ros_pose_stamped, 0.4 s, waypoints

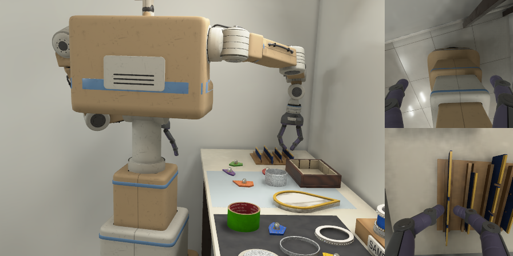R 431 -485 57, -2 6 -100, -23 97 7, 13, tips 0 -15 146, 0 14 146. L 281 38 37, 0 0 -100, 0 -100 0, 126, tips 0 75 146, 0 -74 147. Base. Camera -1252 -414 463, 96 20 -20, 20 -98 2
right_pose: {position: {x: 0.4308, y: -0.4851, z: 0.0568}, orientation: {x: 0.114, y: -0.993, z: -0.033, w: 0.007}}
right_gripper: {position: 0.0131}
right_thumb: {thumb_x: 0.0000, thumb_y: -0.0154, thumb_z: 0.1459}
right_index: {index_x: 0.0000, index_y: 0.0144, index_z: 0.1462}
left_pose: {position: {x: 0.2806, y: 0.0381, z: 0.0371}, orientation: {x: -1.000, y: 0.000, z: 0.001, w: 0.001}}
left_gripper: {position: 0.1261}
left_thumb: {thumb_x: 0.0000, thumb_y: 0.0746, thumb_z: 0.1460}
left_index: {index_x: 0.0000, index_y: -0.0741, index_z: 0.1465}
base: {forward: 0.0000, left: 0.0000, turn_left: 0.000}

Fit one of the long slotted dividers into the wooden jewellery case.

right_pose: {position: {x: 0.4308, y: -0.4852, z: 0.0383}, orientation: {x: 0.114, y: -0.993, z: -0.033, w: 0.006}}
right_gripper: {position: 0.0135}
right_thumb: {thumb_x: 0.0000, thumb_y: -0.0151, thumb_z: 0.1462}
right_index: {index_x: 0.0000, index_y: 0.0152, index_z: 0.1471}
left_pose: {position: {x: 0.2805, y: 0.0380, z: 0.0369}, orientation: {x: -1.000, y: 0.000, z: 0.001, w: 0.001}}
